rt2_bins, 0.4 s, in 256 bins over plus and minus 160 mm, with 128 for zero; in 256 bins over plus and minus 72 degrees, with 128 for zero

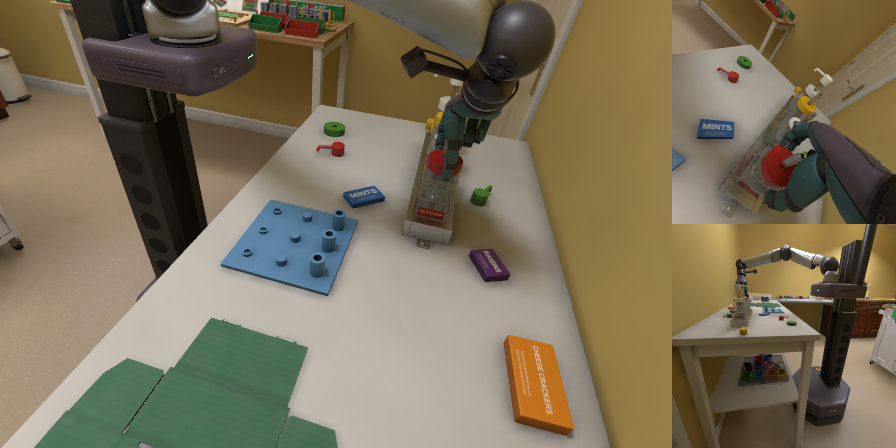R 624 -131 1001, 1 0 -100, -11 99 0, 67, tips 15 6 124, 24 88 125, 6 88 125, -10 40 66, -21 39 60. Base. Camera 582 -708 1289, -18 76 -63, 96 28 7

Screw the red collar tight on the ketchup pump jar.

0 128 128 128 128 128 146 79 128 128 128 128 128 128 128 128 128 128 128 128 128 128 128 128 128 128
